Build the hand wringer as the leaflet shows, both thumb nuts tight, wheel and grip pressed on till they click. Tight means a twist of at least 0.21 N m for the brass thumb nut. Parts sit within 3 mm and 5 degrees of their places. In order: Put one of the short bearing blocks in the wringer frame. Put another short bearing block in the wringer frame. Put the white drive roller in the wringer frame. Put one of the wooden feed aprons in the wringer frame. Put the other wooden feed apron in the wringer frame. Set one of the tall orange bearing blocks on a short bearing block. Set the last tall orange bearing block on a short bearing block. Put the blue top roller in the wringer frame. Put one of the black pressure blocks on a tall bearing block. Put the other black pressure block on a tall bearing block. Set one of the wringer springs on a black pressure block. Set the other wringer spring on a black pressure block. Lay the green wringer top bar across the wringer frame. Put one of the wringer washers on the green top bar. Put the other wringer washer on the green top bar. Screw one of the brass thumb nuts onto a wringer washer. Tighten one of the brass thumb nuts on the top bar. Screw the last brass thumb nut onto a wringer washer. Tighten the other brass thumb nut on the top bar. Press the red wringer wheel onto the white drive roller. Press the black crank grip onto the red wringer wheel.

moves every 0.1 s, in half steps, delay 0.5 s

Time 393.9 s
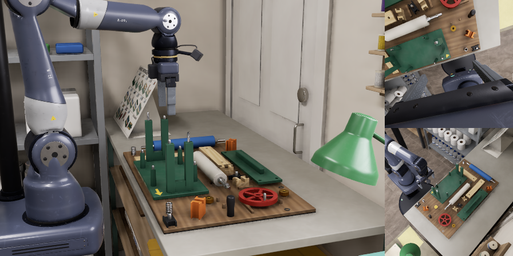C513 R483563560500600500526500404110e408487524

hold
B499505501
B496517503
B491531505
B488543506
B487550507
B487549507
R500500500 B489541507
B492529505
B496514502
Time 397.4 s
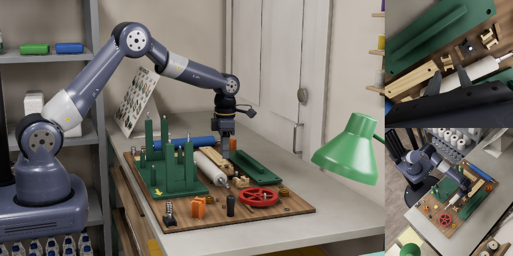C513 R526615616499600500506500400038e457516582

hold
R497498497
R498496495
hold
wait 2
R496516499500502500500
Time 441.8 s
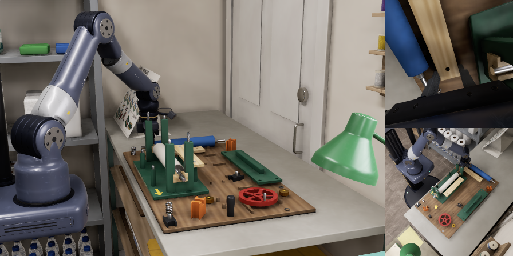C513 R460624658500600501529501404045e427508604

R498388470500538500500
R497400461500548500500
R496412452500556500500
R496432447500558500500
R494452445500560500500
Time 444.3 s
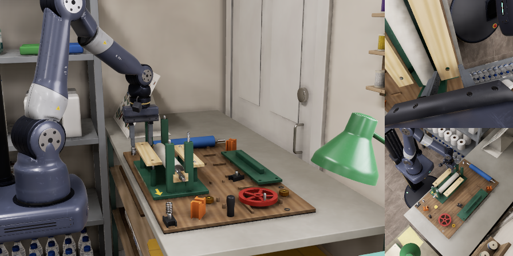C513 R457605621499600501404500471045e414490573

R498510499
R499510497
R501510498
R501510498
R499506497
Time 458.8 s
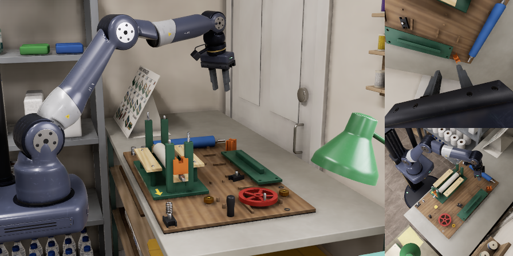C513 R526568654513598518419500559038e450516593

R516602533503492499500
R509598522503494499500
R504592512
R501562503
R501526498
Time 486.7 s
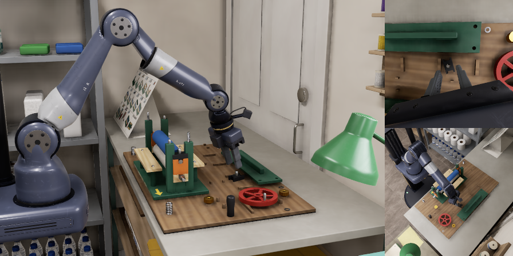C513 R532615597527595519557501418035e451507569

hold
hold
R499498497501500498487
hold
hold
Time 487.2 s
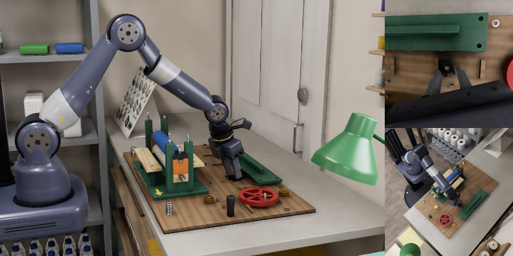C513 R532624598526595519557500418035e456511570

hold
hold
hold
R498476499
R498450499
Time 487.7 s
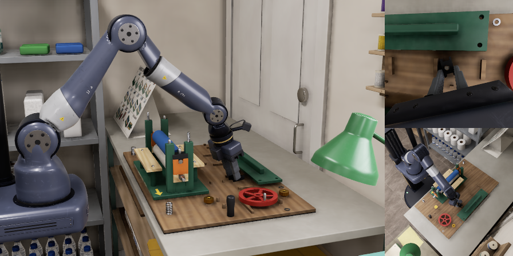C513 R531625598527594519557500418026e456511570

R497422501
R492408504
R482396508499502502500
R470388517499506502500
R454390526500508500500
R441400534500508500500
R430414541500508500500
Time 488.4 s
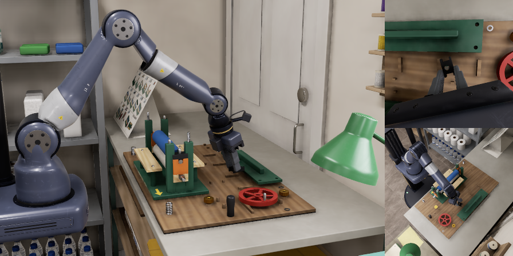C513 R531615598527594519557500418025e451507569

R421424548500510500500
R411438553499512502500
R408452556501512503500
R402466560502512501500
R400480560500512500500
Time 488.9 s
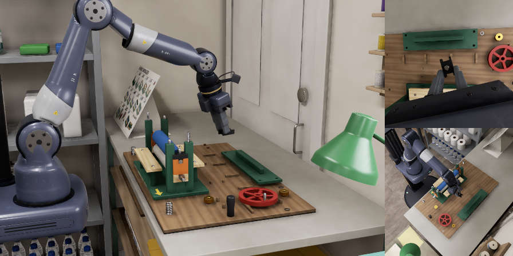C513 R522587604528594517552500415025e433495567

R399494561499512502500
R399506563501512503500
R402528560502512501500
R411544553500512500500
R435556538499508502500
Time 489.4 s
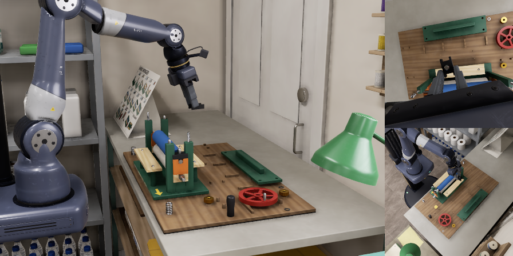C513 R497571619530594514543501410025e413489565

R464556523501504503500
R487534508502502501500
R496510501
hold
hold
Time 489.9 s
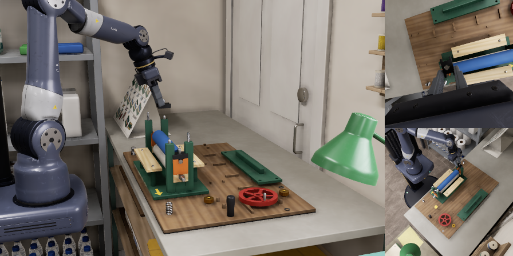C513 R470575635531594510532500405025e405488566

hold
hold
hold
R503500497
hold
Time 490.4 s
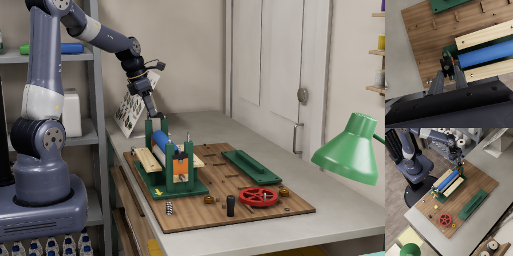C513 R465583639531595510530500405025e406488569

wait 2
R498504499
R498508499502500501500
R499512497
R499514496
R501522498
R501530498
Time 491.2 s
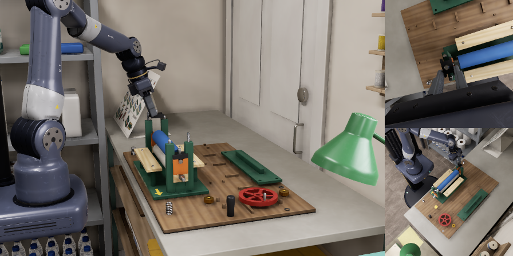C513 R466583639531595510530501405025e406488569

R499538497
R499538497
R498530499
R499518497
hold
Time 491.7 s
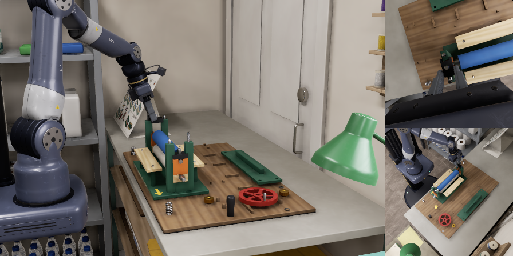C513 R466588639530595511530501405025e407489571

R499500497
hold
hold
R501500498500500500507
hold
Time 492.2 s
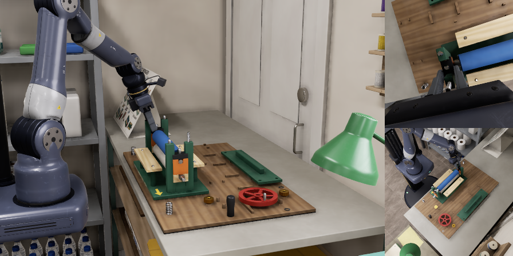C513 R465596638531595511530501405025e410490575

hold
R499498497
R499486497
R499466497
R500446500500500500497
R497430503501502503500
R488420515502512507500
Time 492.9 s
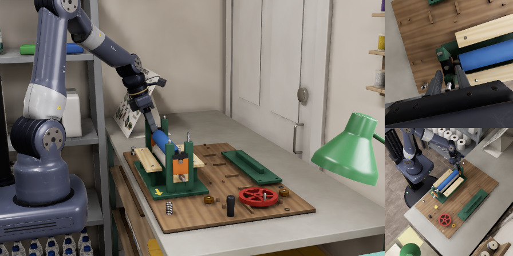C513 R466596638531595511530501405032e410490575

R474414531503528514500
R458434551505546521500
R444472571505558527500
R441520576502560529500
R448560568501554526500
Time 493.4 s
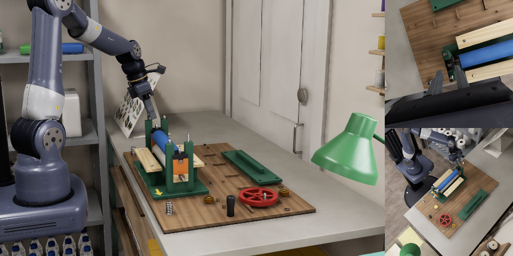C513 R465583639529595511528502404029e407489570

R458586553499544521500
R467600539499534515500
R477606530500526511500
R482608519499518508500
R490604511500512506500
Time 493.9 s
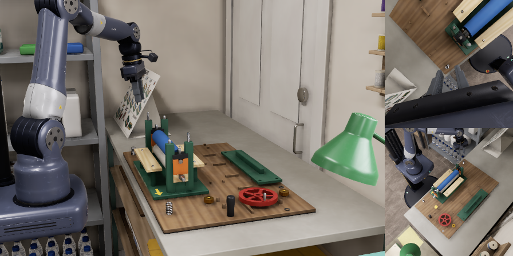C513 R452576656512599504480506402029e409491579

R494594506
R497564501
R498526499
hold
hold
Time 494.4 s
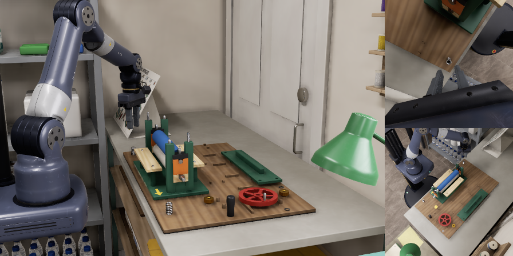C513 R444604666500600500454500411029e415500597

hold
hold
R501512498
R501528496
R501534496
R499532497
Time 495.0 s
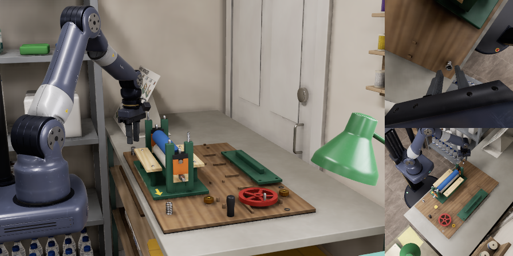C513 R444616666500600501453500412029e418505604

R499524497
R501514498
R501506498
hold
hold
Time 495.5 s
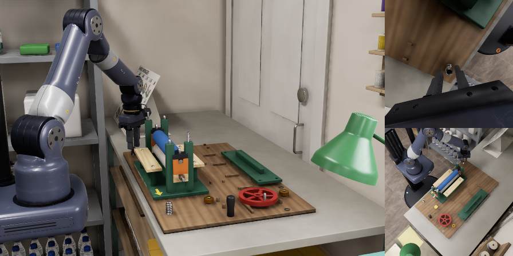C513 R444622666500600500453500412029e419506606

R499498497500500500486
hold
hold
R500498500
hold
hold
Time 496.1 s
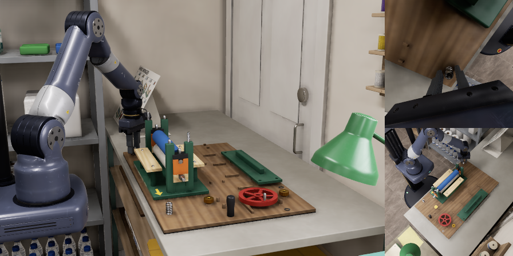C513 R444625666500600500453500412029e420508608

R499498497501500498497
hold
hold
hold
hold
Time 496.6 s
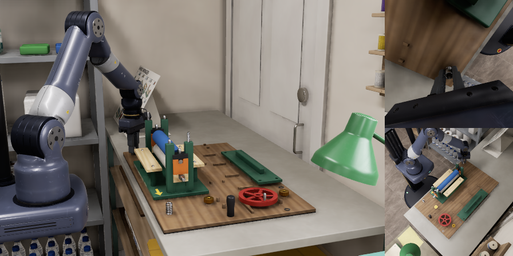C513 R444625666500600500453500412017e420508608

R501476498
R501450498
R502430494500498500500
R506416489500494500500
R516404480499484502500
R526394469499474502500
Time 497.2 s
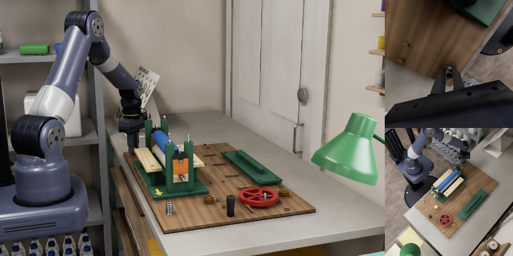C513 R444625666500600501453501412017e419508608

R537394456500466500500
R544406448500460500500
R551414440498454499500
R556426433498448499500
R563452427500442500500
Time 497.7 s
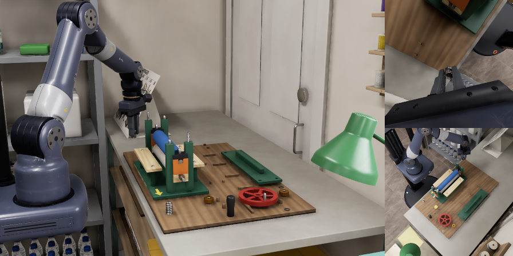C513 R446605664500600501459500409017e416501598

R563482427500440500500
R542516449498458499500
R519540477498482499500
R505548493
R501540498
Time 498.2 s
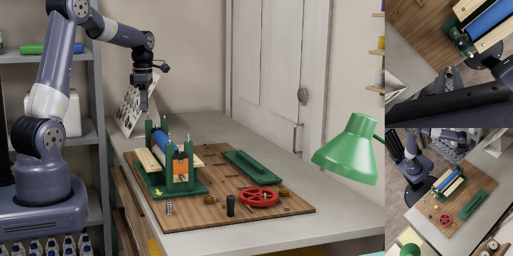C513 R460578648500600501504501400017e415492580

R498522499501500498500
hold
hold
hold
R501502498
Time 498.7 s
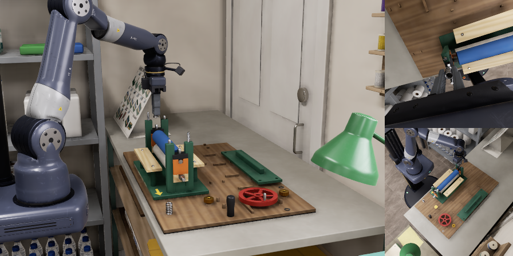C513 R468584639499600500529500404017e418493579

R501508498
R501510498
R499510497
R499510497
R499512497
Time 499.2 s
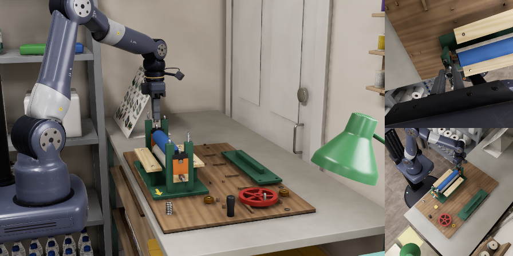C513 R468587639500600500529500404017e418493580

R499512497
R499510497
R501506498
hold
hold
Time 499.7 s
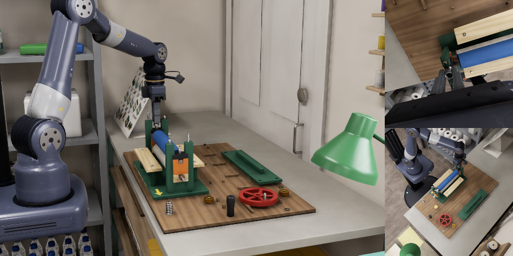C513 R468591639500600500529500404017e419494581

R499498497
hold
hold
R499498497500500500507
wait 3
R501488498
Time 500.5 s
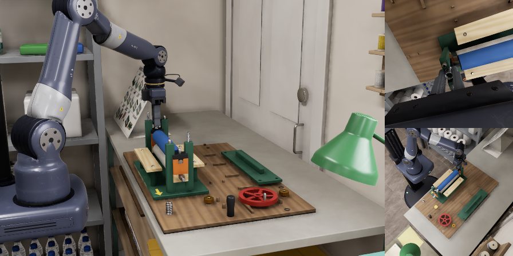C513 R468593639500600500529500404017e420494581

R501468498
R502446490500502500505
R502428477500506500500
R506424453500514500500
R511432421500524500500
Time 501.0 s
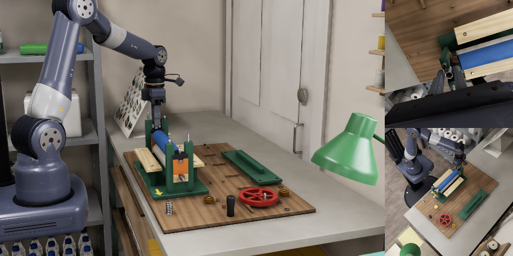C513 R468592639500600500529500404024e419494581

R515450399500530500500
R515464386500534500500
R517476383499534502500
R517488383499532502500
R519498382498534499500
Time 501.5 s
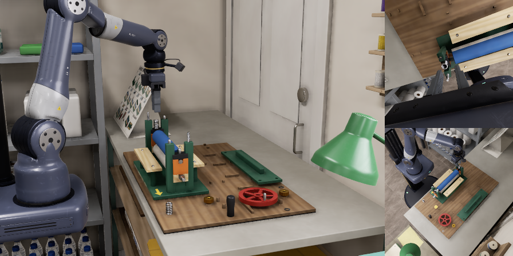C513 R469578634500600500524500403029e415491574

R519506382498534499500
R519514383498532499500
R519522383498532499500
R518532385498532499500
R517540387500530500500
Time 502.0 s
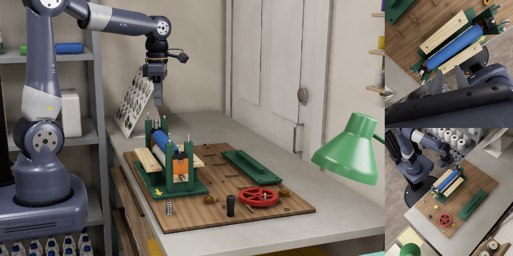C513 R474569605500600501493501400029e405487560

R515550393500530500500
R516560397497530501500
R515572405497526501500
R514582414498524499500
R511592428498522499500
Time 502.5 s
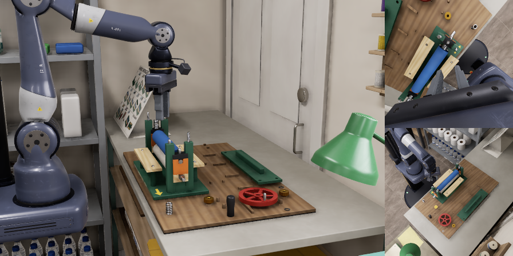C513 R479573573500600501463501407029e401487555

R509604439498520499500
R507604458498514499500
R504594476
R502568490
R499530497
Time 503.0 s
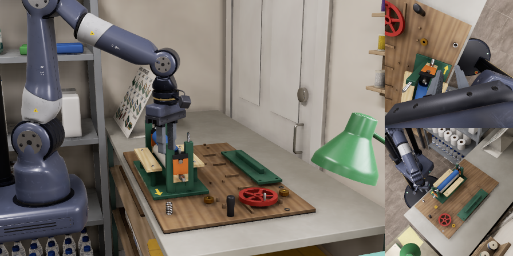C513 R483590546500600502440501420029e411488552

R498506499
hold
hold
hold
hold
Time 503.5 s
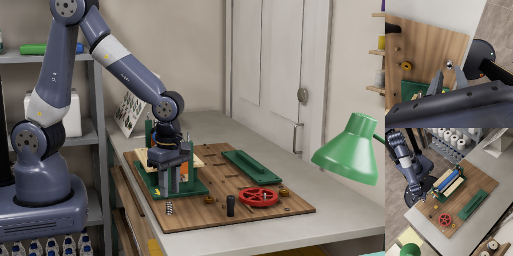C513 R485615536500600501432501427029e429493547

R497500501
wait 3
R498514499
R498528499
R498534499
R498532499
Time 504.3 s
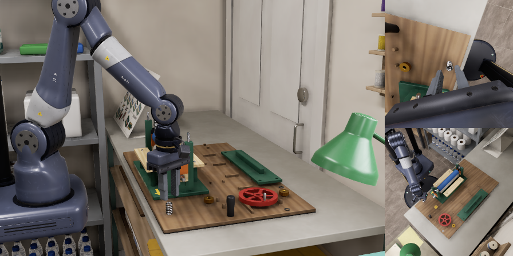C513 R484616536500600501432501427029e429493547

R500524500
R500514500
R500506500
R498502499
hold
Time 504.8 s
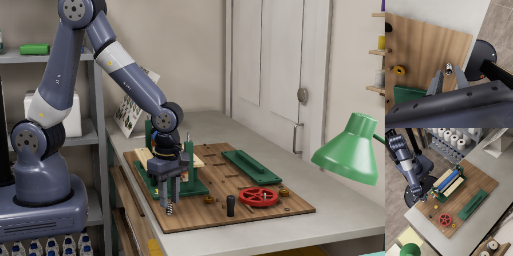C513 R484622536500600501432500427029e433495546

R498498499500500500486
hold
hold
R500500500
hold
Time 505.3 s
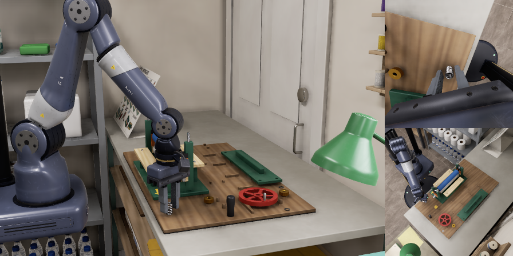C513 R484625536500600501432500427029e436496546

R500500500500500500497
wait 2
R498480499
R499458502
R501442504498496499500
R502434511500488500500
R505420527500472500500
R508410543500456500500
